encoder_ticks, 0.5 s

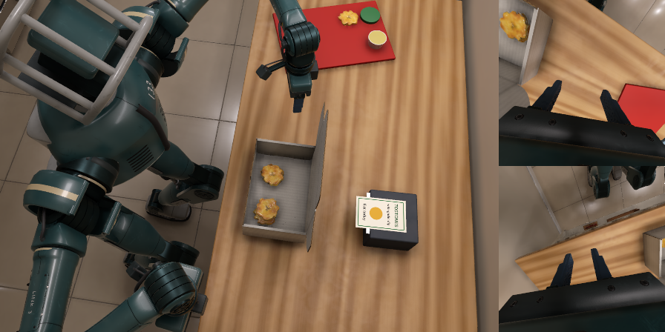R joints 116 76 -85 120 -68 112 -131, 331 -329 170, 1 0 -100, 0 100 0, 35. L joints 127 52 -114 112 -69 88 -103, 411 231 116, 2 1 -100, -37 93 0, 73. Torso joints 286. Base. Camera 478 -412 1098, -11 39 -91, 96 28 0
3372,2909,1082,3412,1272,3326,555,35,3491,2643,751,3324,1263,3046,873,73,286,0,0,2048

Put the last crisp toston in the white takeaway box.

3372,2909,1082,3412,1272,3326,555,35,3483,2796,710,3186,1164,3104,708,73,286,0,0,2048
